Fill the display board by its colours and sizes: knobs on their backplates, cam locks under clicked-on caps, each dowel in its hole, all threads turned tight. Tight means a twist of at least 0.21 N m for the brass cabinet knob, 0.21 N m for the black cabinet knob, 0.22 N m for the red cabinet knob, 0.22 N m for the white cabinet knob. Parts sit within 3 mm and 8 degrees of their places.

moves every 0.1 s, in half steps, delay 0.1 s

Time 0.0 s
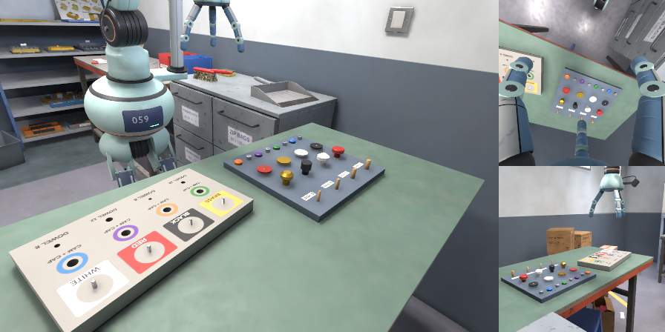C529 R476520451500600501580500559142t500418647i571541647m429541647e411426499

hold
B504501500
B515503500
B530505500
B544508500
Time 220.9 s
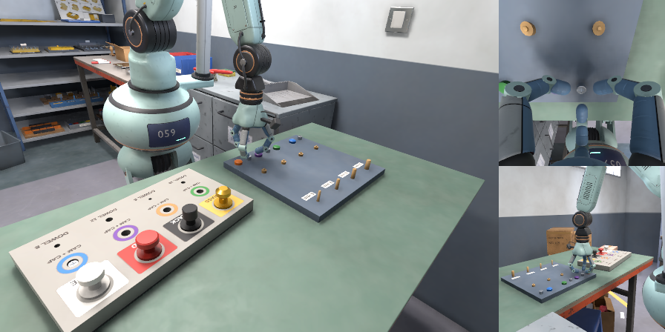C529 R502589429500600500403500476036t500474632i523513633m478513632e473446447

R500508500
R500514500i495498500m504498500
R500514500t500503500i496497500m504497500
R500510500i496497500m504497500
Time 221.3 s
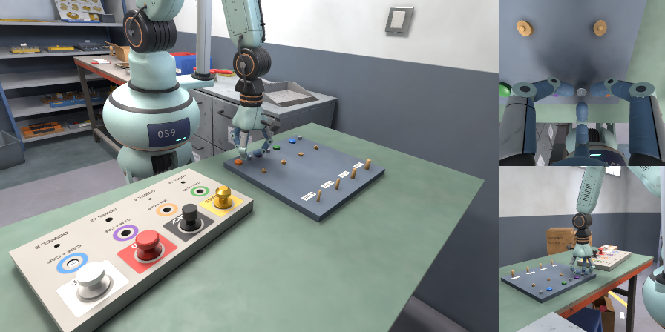C529 R502591430500600500403500476025t500480632i518511633m482511632e474447446

Rt500503500i496497500m504497500
R500502500t500503500i495497500m504498500
Rt500504500i495497500m504498500
Rt500504500i495497500m504498500
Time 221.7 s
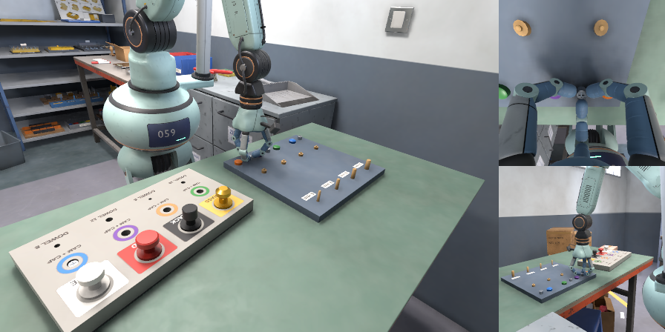C529 R502592430500600500403500476015t500483633i513507633m486508633e474448446

Rt500504500i495497500m504498500
Rt500500499i499500499m501500499
Rt500502498i495498496m504497497
R500500500i495497495m505497496
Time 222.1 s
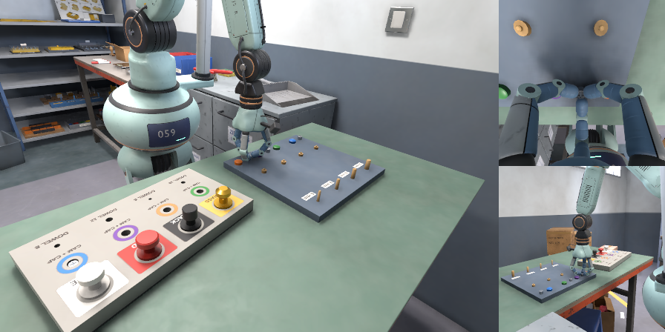C529 R502592429500600500403500476010t500486633i510506633m488507633e474448446

R500494500t500503498i496497497
R500488500t500504498m505497497
R498474498i495497497m506497496
R491464489t500505497i494496496m506496496
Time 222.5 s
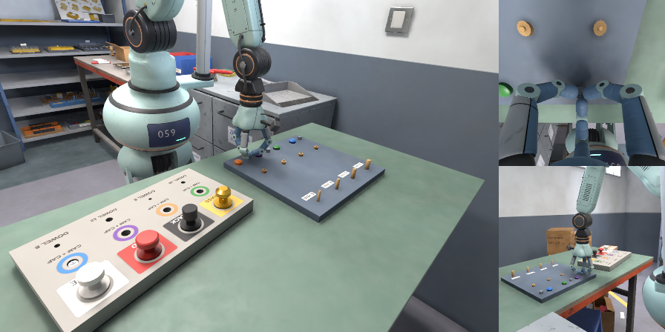C529 R502590429500600500403500476009t500486632i509505632m489507632e474447446

R472468458t500506496m507495495
R454476430i493496495
R446484412
R442490411500500502500
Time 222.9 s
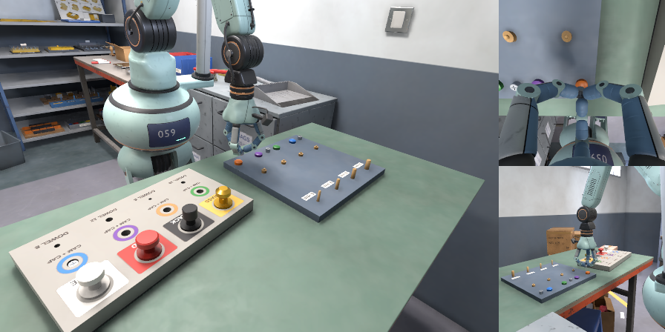C529 R495583419501600500403501476009t500486632i509505632m489507632e466443445

R442492409i493495495m508495494
R442494411t500507495i492495494m509494493
R440498411t500508495i491494493m510493493
R440498407t500507495i492495494m509494493
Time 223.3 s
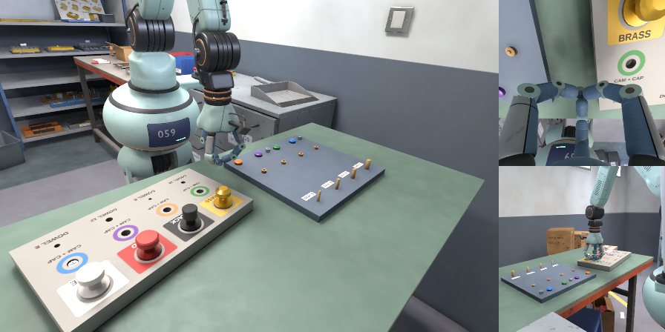C529 R483582399500600501403501476009t500486632i509505632m489506632e459444437

R442500409t500506496i493495495m508495494
R442500411t500507495i492495494m509494493
R440502411t500508495i491494494
R440504409t500506497i494495496m507495495
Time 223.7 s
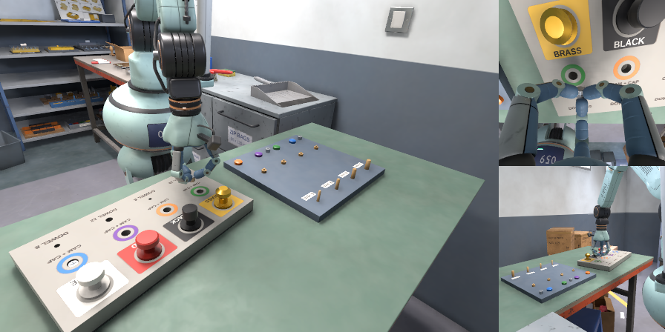C529 R470582378501600501403501476009t500486632i509505632m489506632e452448428

R442506411t500506496
R442508411i493495495m507494494
R444510413
R446514416t500508495i492495494m508494493
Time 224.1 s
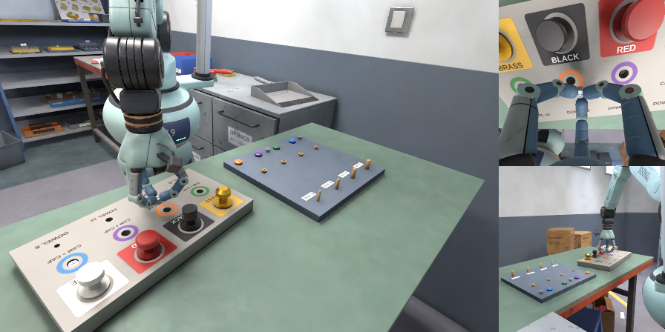C529 R457583359501600501403501476009t500486633i509505633m489506632e445456418

R458518437t500508494i491494493m510493492
R472518460t500509494
R488512479t500508495i493494494m509494493
R497504494t500506496i494495496m507495495
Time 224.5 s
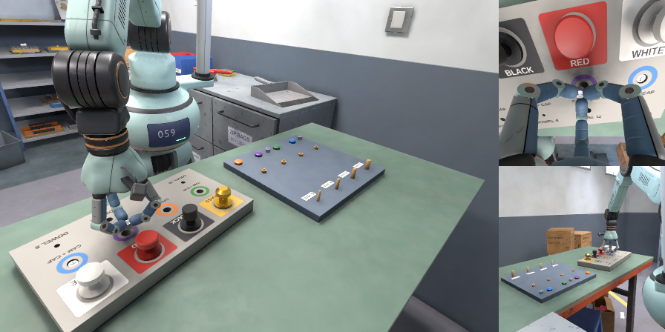C529 R449587346500600501403501476009t500486633i509505633m489506632e440465410

hold
Ri494495495
R500500500500500502500
R498502498503500506500
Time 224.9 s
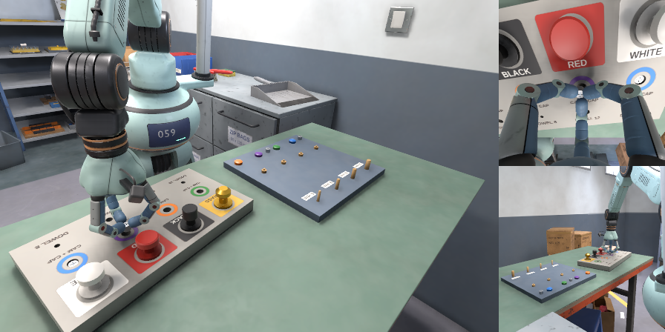C529 R449587346500600500403500476009t500485633i509505633m489506633e440465409

R498506496505500508500
R498508496
R498506500
R500506500
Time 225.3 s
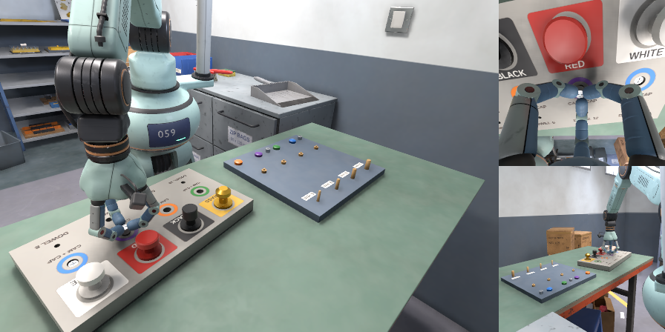C529 R448588345496600503403497476009t500485633i509505633m489506633e441467408

R500508500
R500508500
R500508500
hold
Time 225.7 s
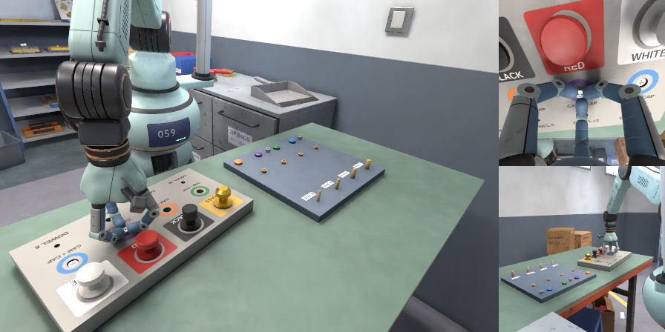C529 R448590346497600502403497476009t500485633i509505633m489506633e441468408

hold
hold
R500502500t500503498i497497498m503497498
Rt500500501i499500500m501500500
R500502500t500498500i502501500m498501500
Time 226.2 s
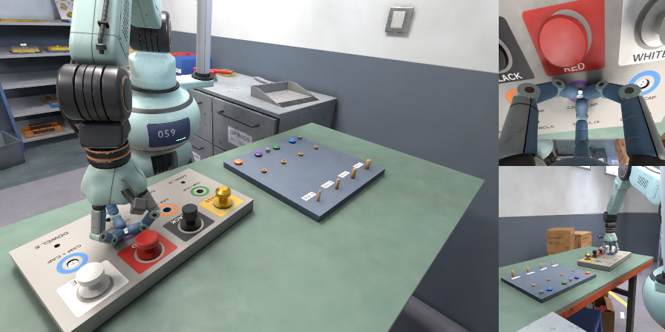C529 R448591346497600502403497476009t500485633i509505633m489506633e441469407

R502500502t500495500i504502500m496502500
R509490513t500488501i512507500m491505500
R518480526t500490500i512507500m490506500
R534476549t500494499
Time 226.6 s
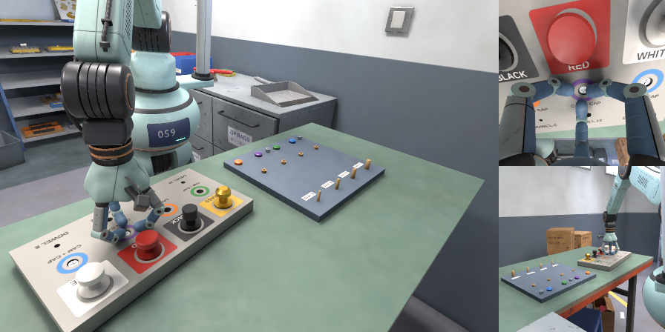C529 R449589347497600502403497476024t500477634i516509633m483509633e442468408

R548480568
R557482579
R560486583
R558490583500498498500
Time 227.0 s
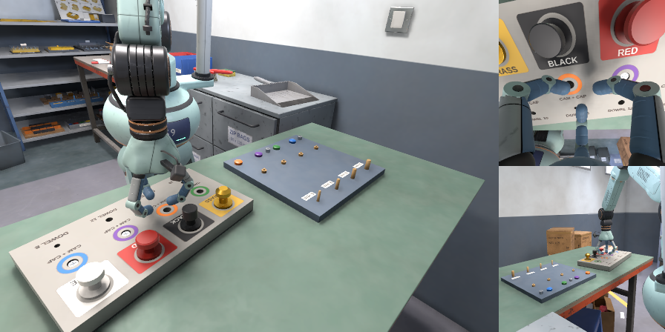C529 R460585363496600502403497476036t500474632i522512633m478513633e447458416

R560492583
R560494583
R560496583
R560498585502500498500
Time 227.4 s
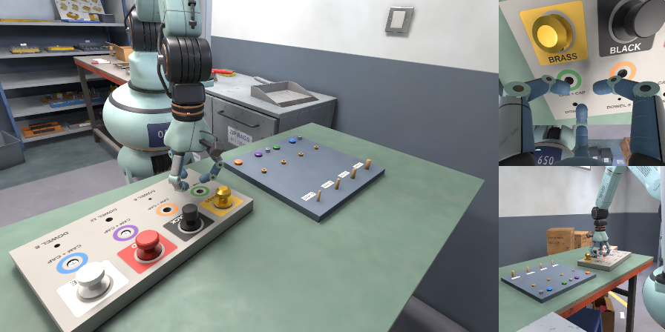C529 R473583381497600501403497475036t500474632i522513633m478513633e453451426

R560498585
R560500585500498498500
R560502583
R560502585
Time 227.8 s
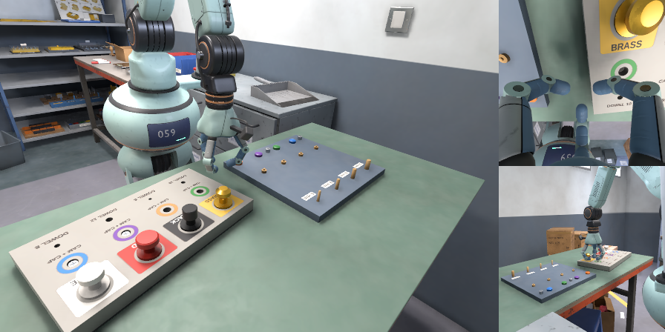C529 R486583400498600501403498474036t500474632i522513633m478513633e460446435

R562502583500500498500
R560504583
R558506583502500498500
R560508585
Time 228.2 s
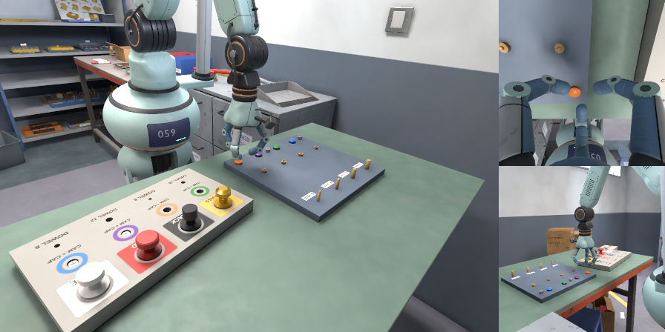C529 R499584418498600500403498474036t500474632i522513633m478513633e467444443

R560510583502498498500
R559512581
R553514576500500498500
R539516557500500498500
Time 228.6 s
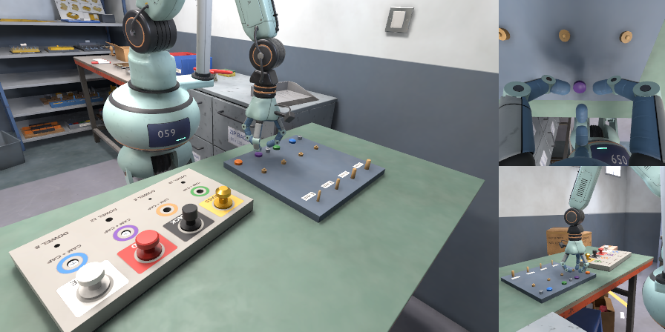C529 R512586436499600500404499474036t500474632i522513633m478513633e475445451

R525518538
R514512519
R505504506500500498500
hold
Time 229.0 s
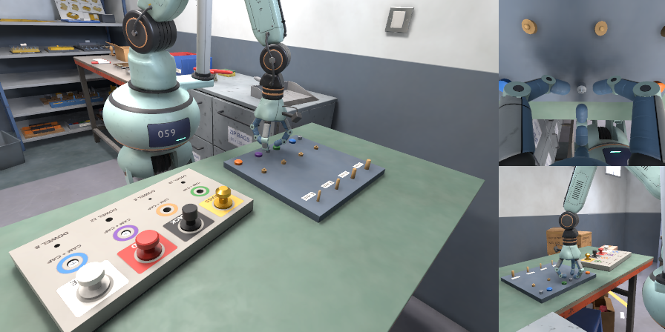C529 R517589443499600500403499474036t500474632i522513633m478513633e480448455

hold
R500506498t500506500i495497500m505498500
R500514498
R500514500i495497500m504497500
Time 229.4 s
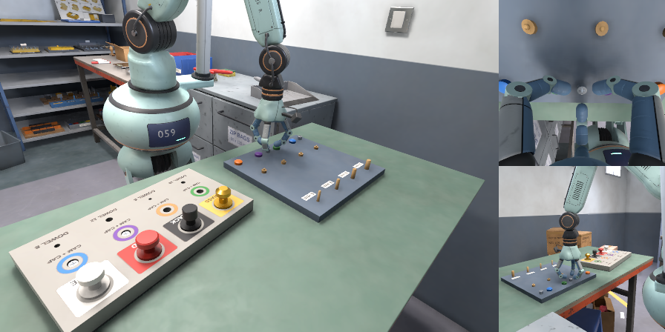C529 R517590443500600500403500474031t500477632i520511633m480512633e481448455

R500510500t500503500i495497499m504497500
R500506500t500503501i495497500m504497500
Rt500503500i495498500m505498500
Rt500504500i495498500m505498500
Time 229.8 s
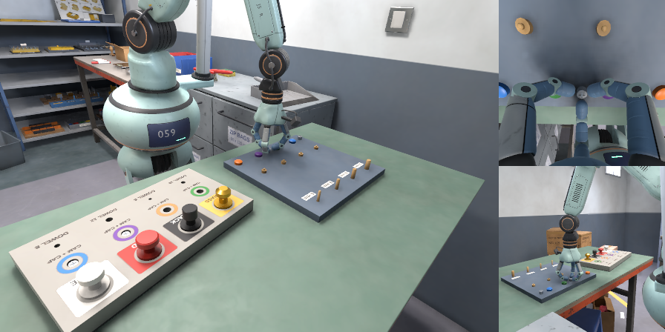C529 R517592444500600500404500474019t500481633i514508633m485509633e482450454

Rt500504500i495497500m505497500
Rt500504500i495497500m505497500
Rt500505500i495497500m505497500
Rt500502498i497498497m503498497
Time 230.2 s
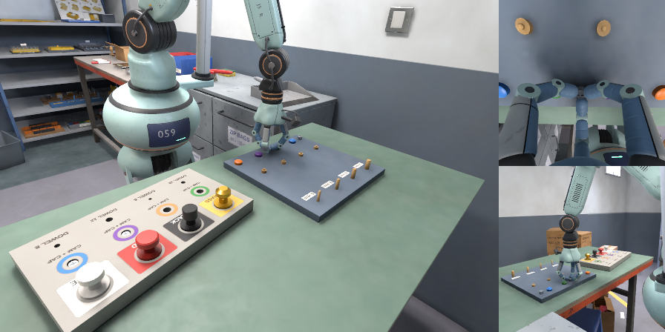C529 R517592443500600500404500474010t500485633i510506634m489506634e482450454

R500500500t500503497i495497495m505497495
R500496500t500502497
R500488498t500503497
R498474496t500504497m505497496
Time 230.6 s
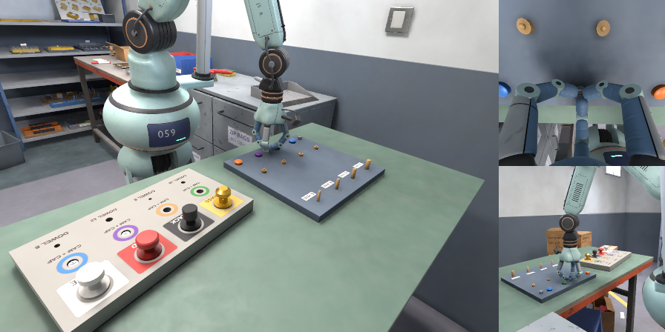C529 R517591443500600500404500474009t500485633i509505632m490506633e482449454

R491462489t500505497i495497496m506496496
R473462462i494497495m506496495
R456470436t500506497i493496495m507495495
R445482421t500506496i492496494m508495494
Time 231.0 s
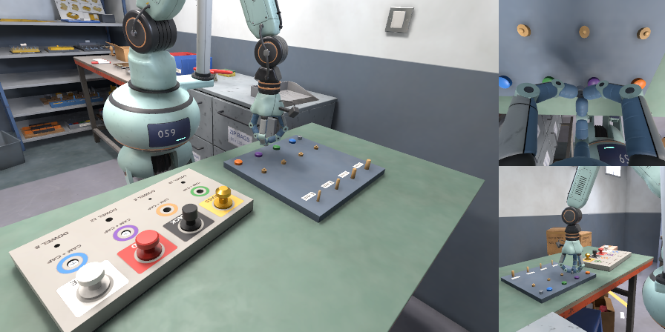C529 R513584438500600500404500474009t500485632i509505632m489506632e476445455

R440494415
R440500413t500508495i491494493m509495493
R440500413m510494492
R440500411
